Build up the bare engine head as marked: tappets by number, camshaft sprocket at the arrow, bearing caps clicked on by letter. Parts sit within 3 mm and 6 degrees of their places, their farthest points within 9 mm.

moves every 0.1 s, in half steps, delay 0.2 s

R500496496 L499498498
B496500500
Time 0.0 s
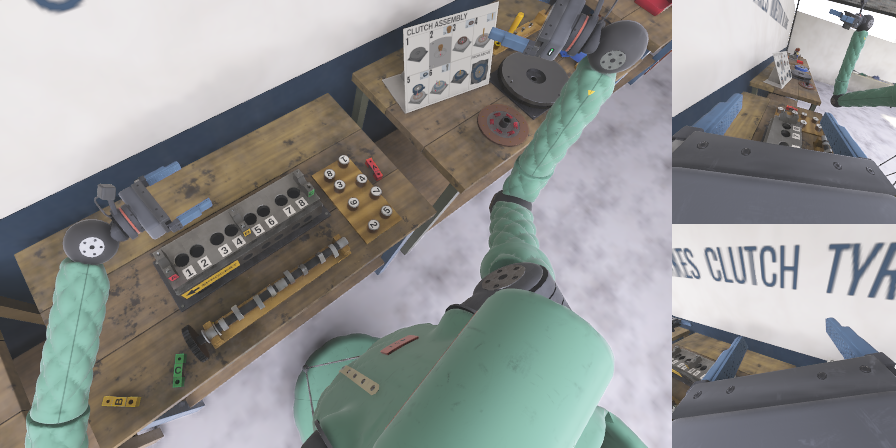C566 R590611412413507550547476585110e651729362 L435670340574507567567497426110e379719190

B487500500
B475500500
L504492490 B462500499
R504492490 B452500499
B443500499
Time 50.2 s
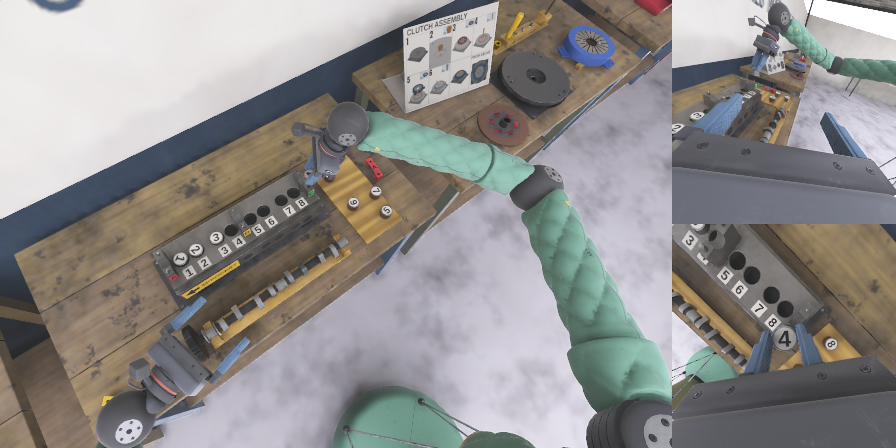C566 R493697363463593496490500600034e635678349 L458680271563507577578497437110e422715108

R408470442501468502500
R407482440500468500500
R407490440500468500500
R408504442500468500500
R411520443501468502500
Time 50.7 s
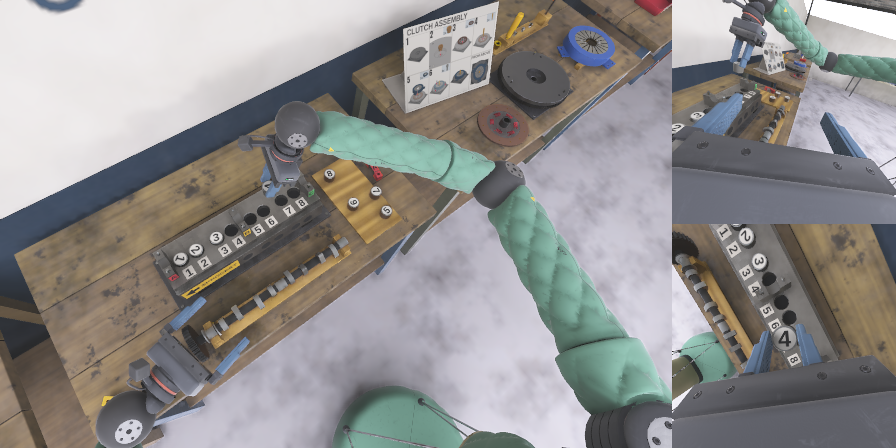C566 R466690347466593485460500591034e603674347 L458680271563507577578497437110e422715108

R424544449501470502500
R441562461501476502500
R462572474501484502500
R480572487501492502500
R493562492500496500500
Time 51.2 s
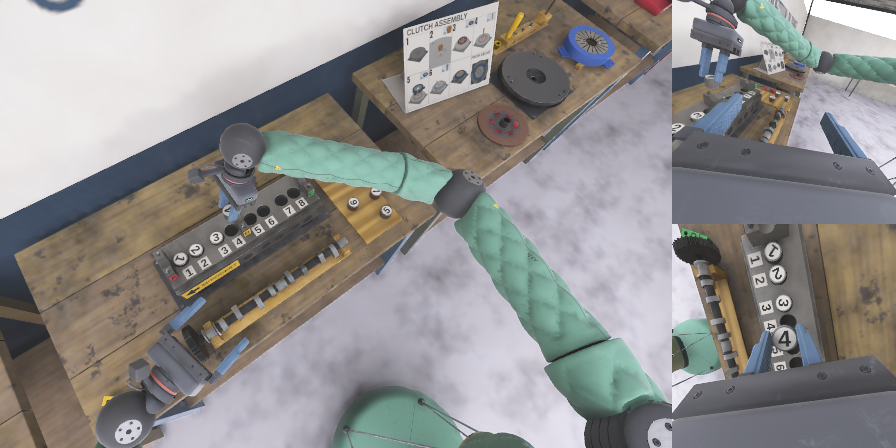C566 R445701334471593477437500578034e584678340 L458680271563507577578497437110e422715109

R500544496
R502526499
R503512501
hold
hold
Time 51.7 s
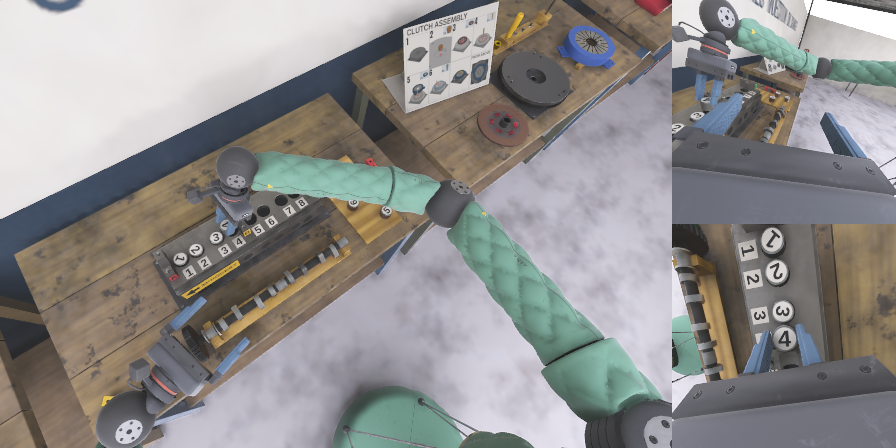C566 R443714333472593476435500576034e584683339 L458680271563507577578497437110e422715108

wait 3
R504496500
R506496500
hold
hold
R503496501
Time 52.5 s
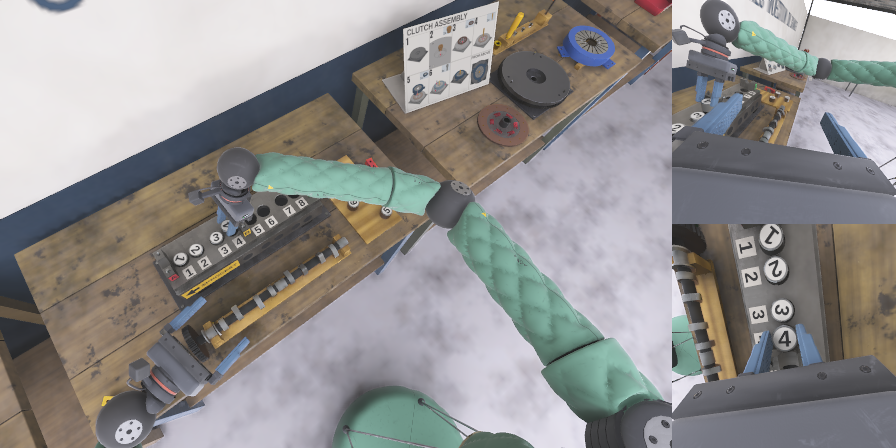C566 R443715333472593476435500576034e584684339 L458680271563507577578497437110e422715109

hold
R504500500
R505504502
R507508501
R504508500
R504508499500502500500
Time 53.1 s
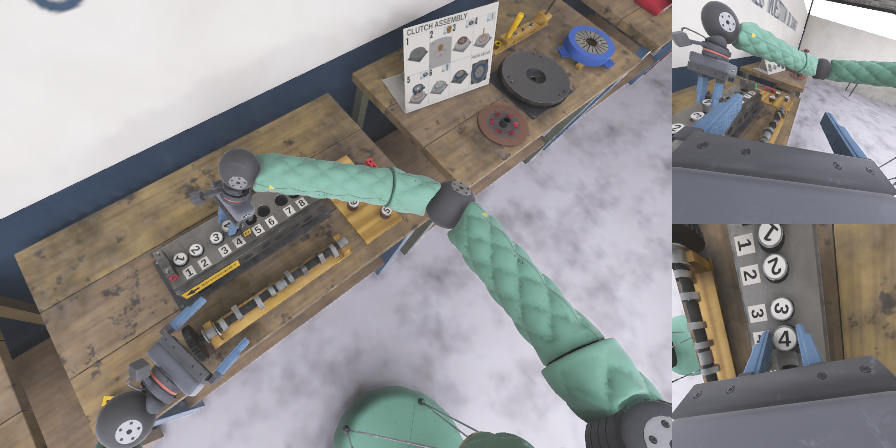C566 R444716333472593476435500576034e585684339 L458680271563507577578497437110e422715109

R502506499500506500500
R503508501500508500500
R502508499498506501500
R504508499498504501500
R504506500500504500500
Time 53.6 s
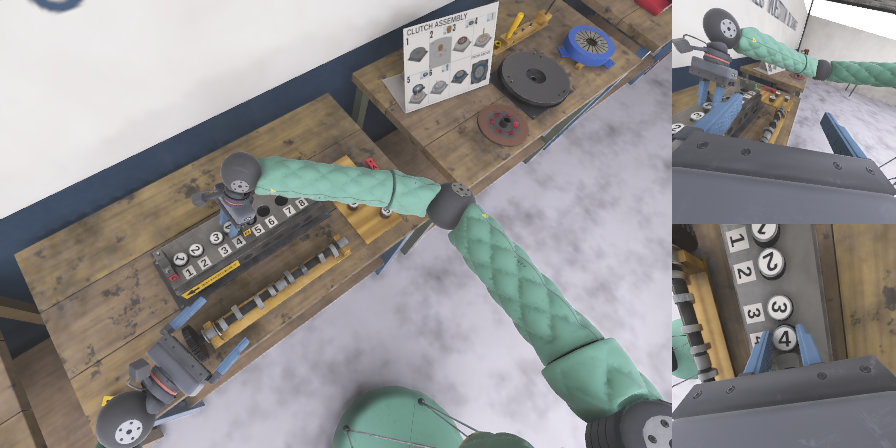C566 R444719333471593477439500579034e585686339 L458680271563507577578497437110e422715108

R503506501
R502504499500500500510
R502502499500500500507
hold
hold
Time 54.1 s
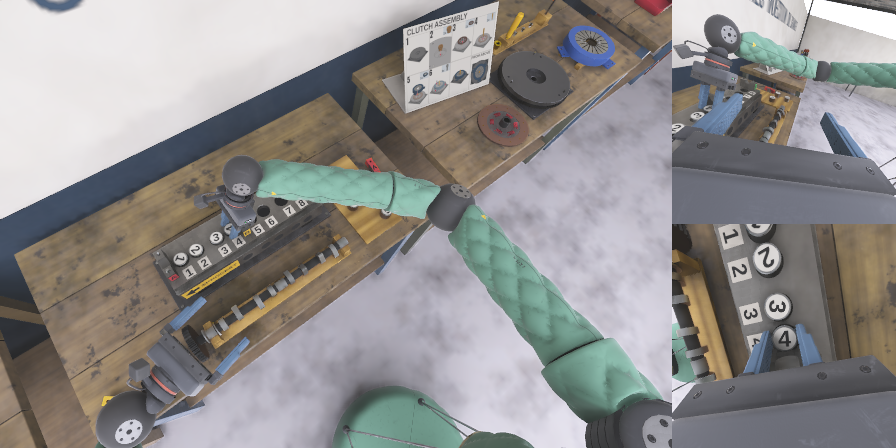C566 R444721333470593477440500580034e586687338 L458680271563507577578497437110e422715108

hold
hold
hold
hold
hold
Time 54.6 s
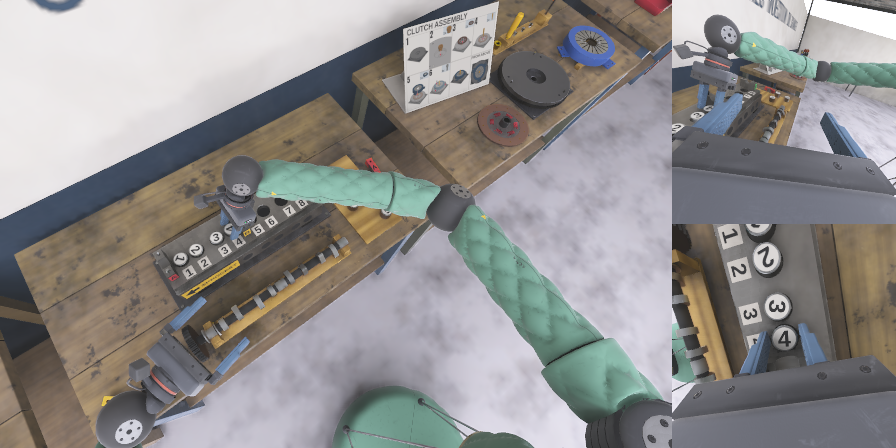C566 R444721334470593477440500580041e586687338 L458680271563507577578497437110e422715109

R504488499
R504472499
R509444501499502503500
R519422503499506503500
R540412508496512506500
R558416511495518509500
R581432519494524511500
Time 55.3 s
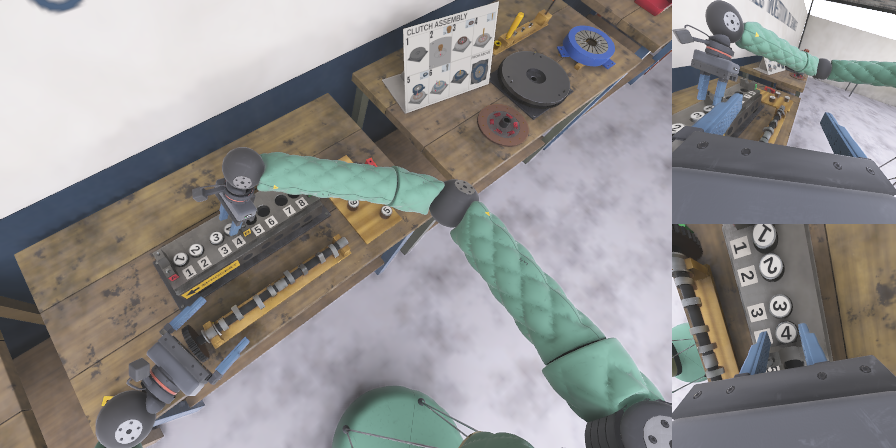C566 R445712334469592478442500581041e587683340 L458680271563507577578497437110e422715109

R595450522493526514506
R605474525493528514500
R609486525493528514500
R608498523493528514500
R607506526495528515500
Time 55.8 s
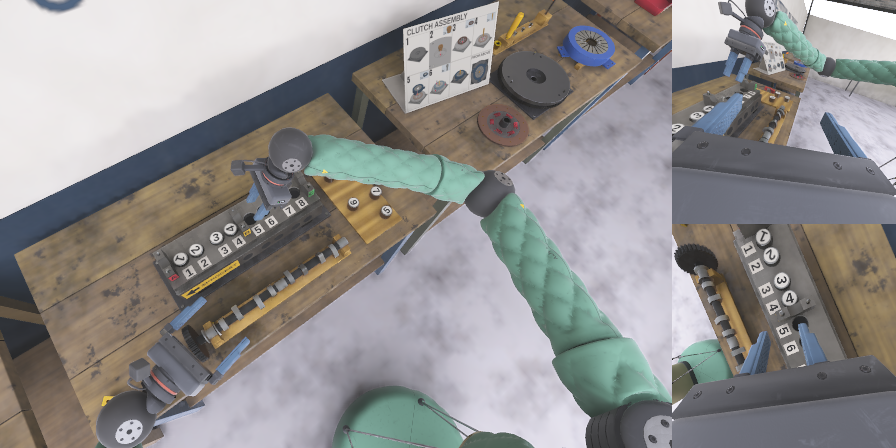C566 R466697339455587481460499592045e612683347 L458680271563507577578497437110e422715109

R607514526495528515500
R607518526495528515500
R605522527498528516500
R605526527500528515500
R605528527500530515500
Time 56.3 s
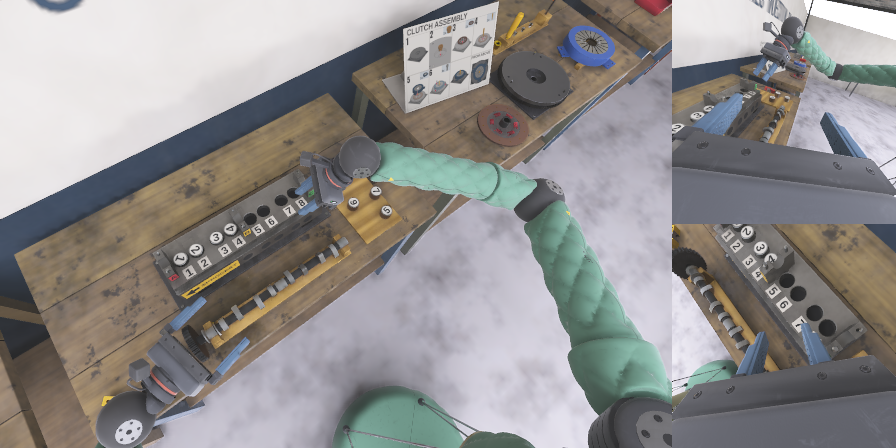C566 R496700346439579492487500599047e655690344 L458680271563507577578497437110e422715108

R604532528500530515500
R604536528500528515500
R602538528501528514500
R602542528502530516500
R601546526504528516500
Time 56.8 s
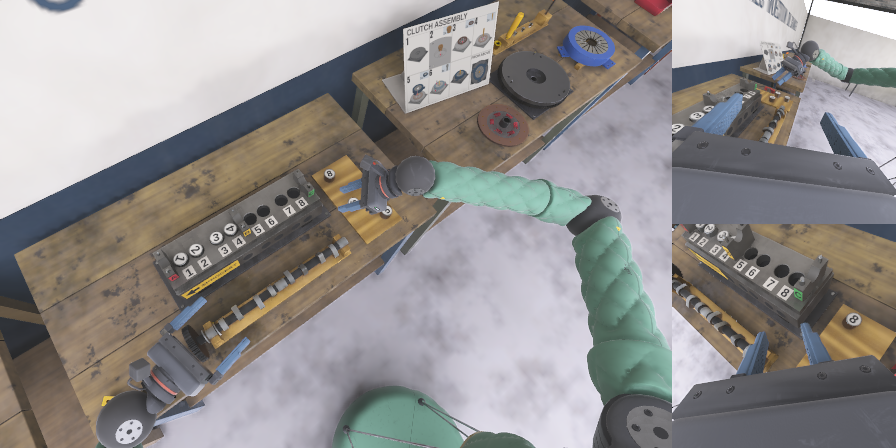C566 R523708353429570510514500599047e689690332 L458680271563507577578497437110e422716109

R596548524503526514500
R594552525504524511500
R578552518503516507500
R564554515502510506500
R540548508
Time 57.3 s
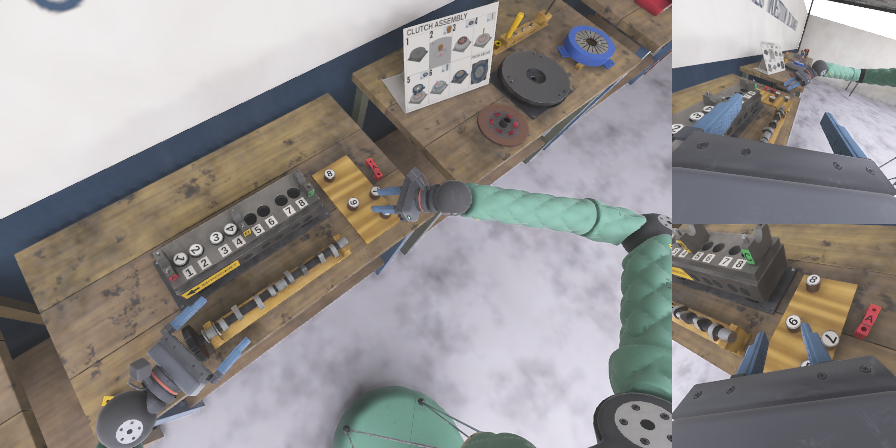C566 R546720360426561528535500594047e711684321 L458680271563507577578497437110e422716109

R519538503e505502496
R506526500
R502512499
R501504497
hold
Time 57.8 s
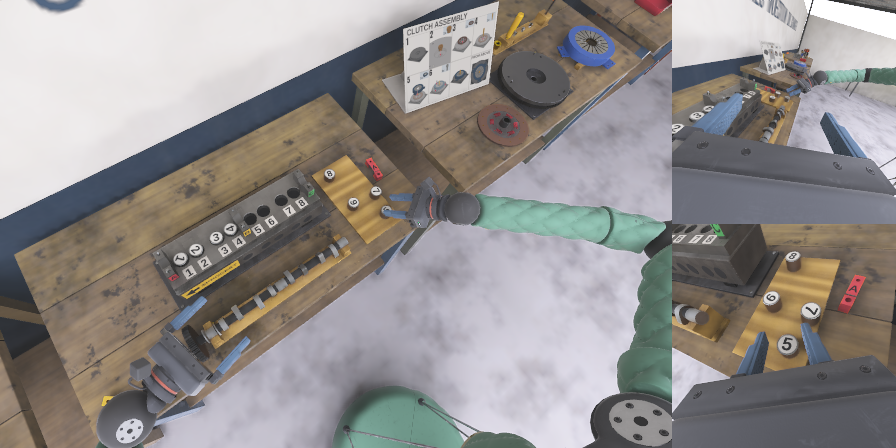C566 R555732362425559531539500592047e718681316 L458680271563507577578497437110e422716109

hold
hold
hold
R497498497
hold
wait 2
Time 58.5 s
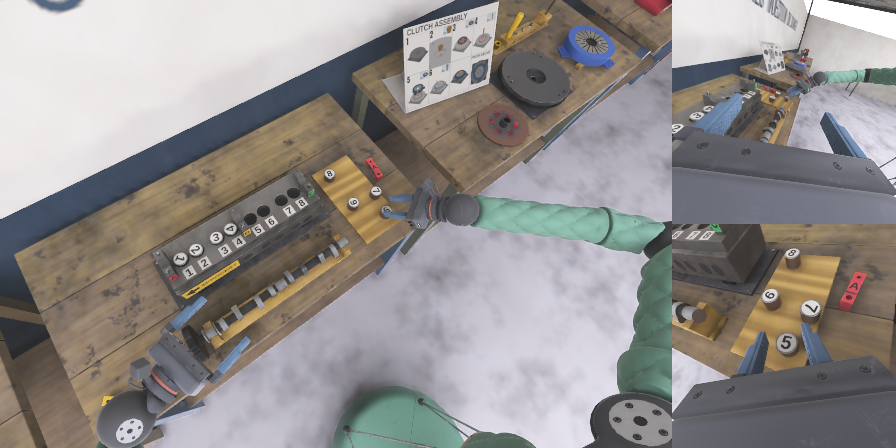C566 R555733362425559531539500592047e718682316 L458680271563507577578497437110e422716109

R497504497
R494512496
R494522496
R497526497
R499520498
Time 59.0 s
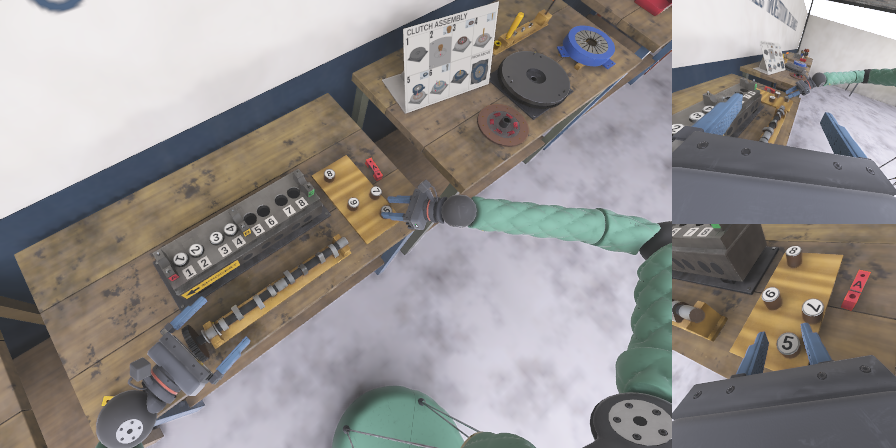C566 R554735362425559531539500592047e717684316 L458680271563507577578497437110e422716109

R500510500
R501502497
hold
hold
R500496500500500500479
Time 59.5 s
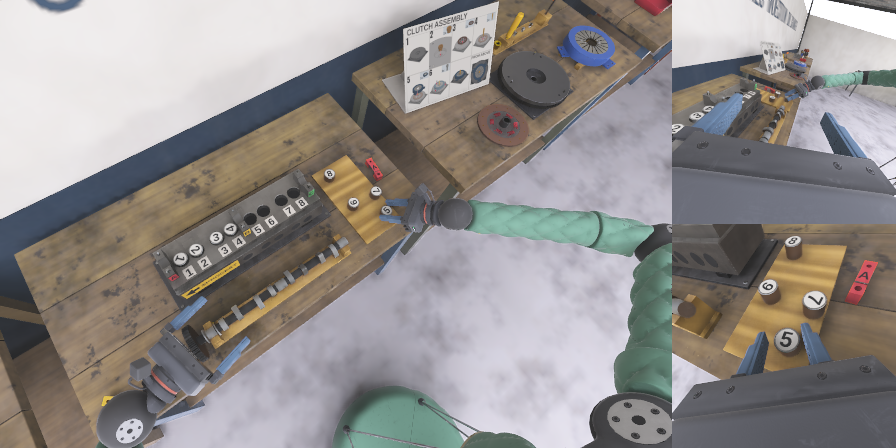C566 R554739361425559531539500592047e716686316 L458680271563507577578497437110e422716109

hold
hold
R501498497
hold
hold
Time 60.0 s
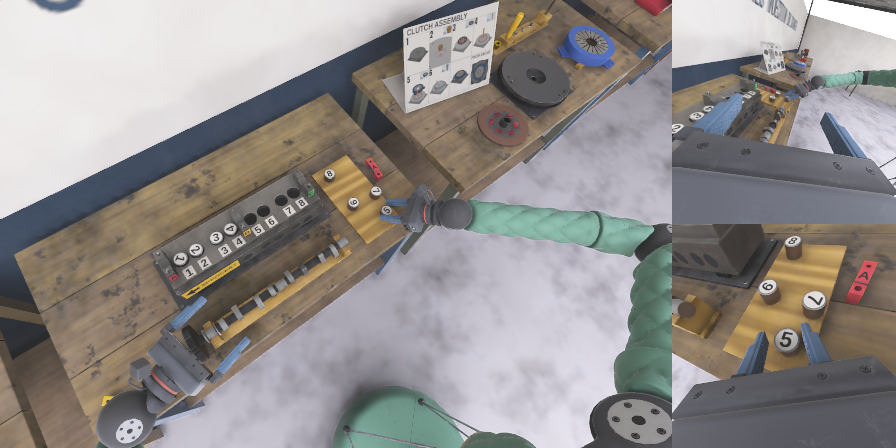C566 R554739362425559531539500592047e716686316 L458680271563507577578497437110e422716109

hold
hold
R499496498500500500491
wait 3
R501488497
R499476496
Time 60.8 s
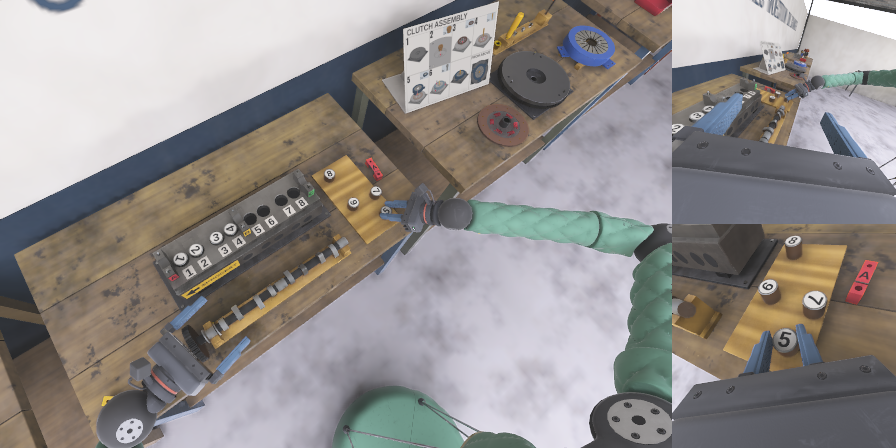C566 R554739362425559531539500592034e716686316 L458680271563507577578497437110e422716109

R483454494502496499500
R462438491502492499500
R434432485500482500500
R413436481500472500500e426520547
R400442477500466500500e413522552
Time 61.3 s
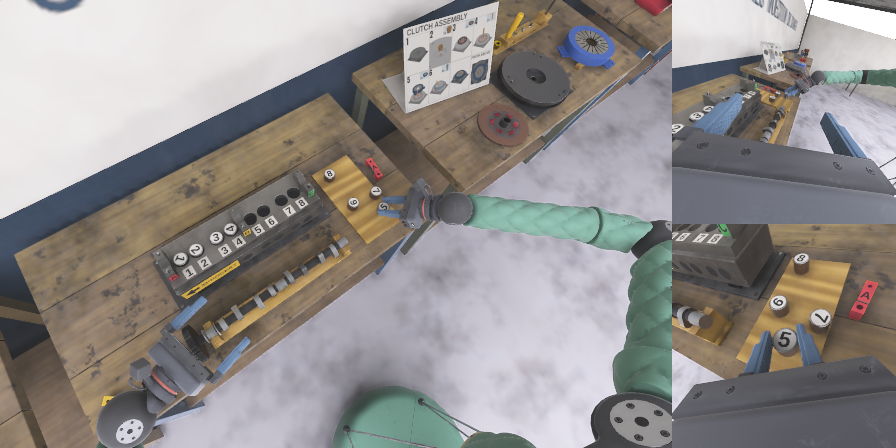C566 R546728360424559527533500594034e711686319 L458680271563507577578497437110e422716109

R398448476500464500500
R398456476501462502500
R398460476501462502500
R398464476500464500500
R395464475500464500500
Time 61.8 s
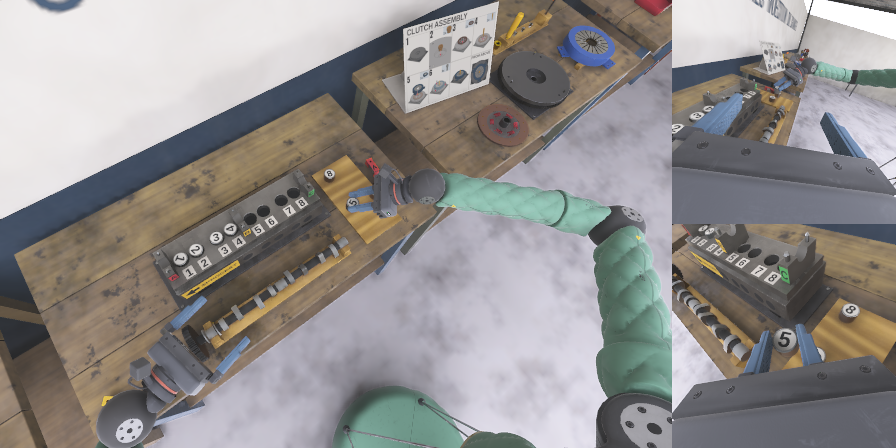C566 R520716355419559501501500600034e688692332 L458680271563507577578497437110e422716109

R395466475501464502500
R395470475501462502500
R396474477500464500500
R398476476500464500500
R398480476500464500500
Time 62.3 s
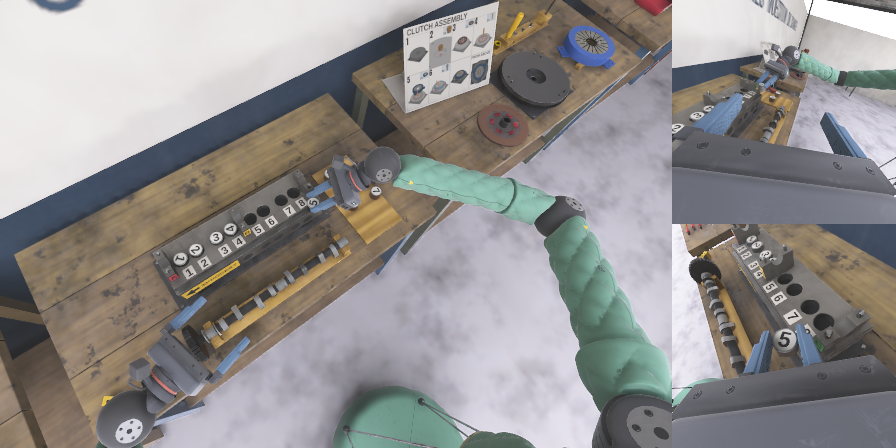C566 R495710350423559476471500596034e663698339 L458680271563507577578497437110e422716109

R398484476501464502500
R401490479501468502500
R404494480500472500500
R419504485500482500500
R437512488501490502500
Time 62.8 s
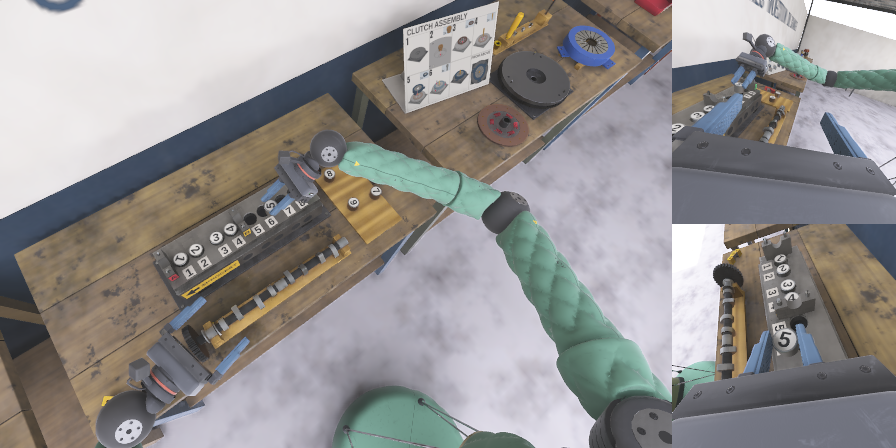C566 R465707344435559452441500581034e622700342 L458680271563507577578497437110e422715108

R468522496
R488526498
R500522500
R503512501
R502504499
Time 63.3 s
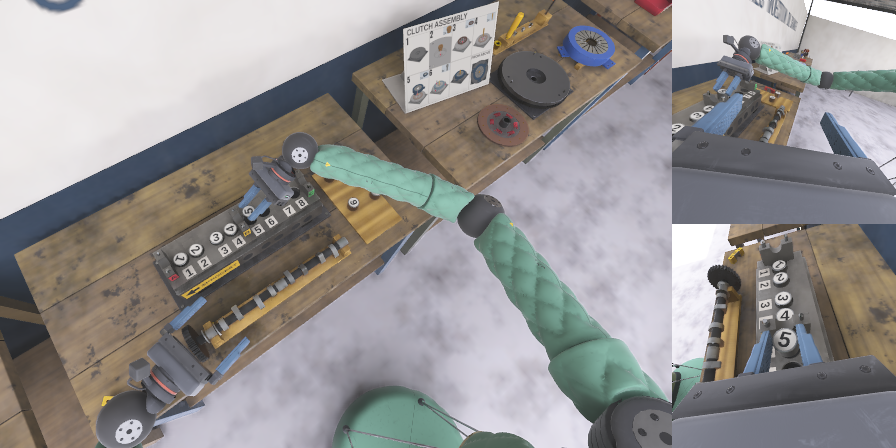C566 R456712342437558449437500578034e612702340 L458680271563507577578497437110e422715108

hold
hold
hold
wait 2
R505496502
R507496501
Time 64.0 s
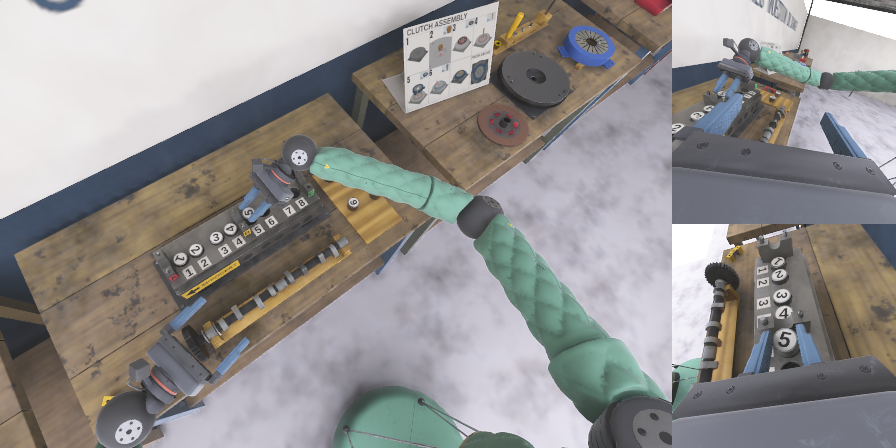C566 R455713342437558449437500578034e612702340 L458680271563507577578497437110e422715108

hold
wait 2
R502498499
R501502497499500498500
R499506496
R499508496
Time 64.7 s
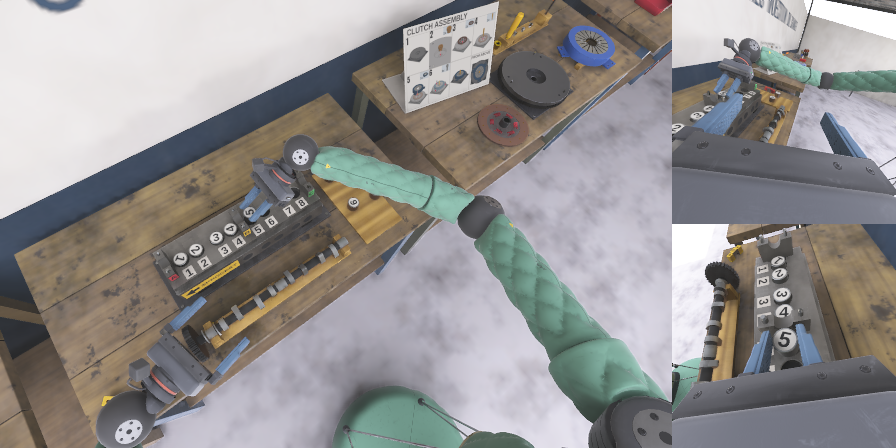C566 R456714342437559449437500578034e612702340 L458680271563507577578497437110e422715108

R502508499501504502500
R503508501501508502500
R504506500500512500500
R504508499500512500500
R504512500500510500500
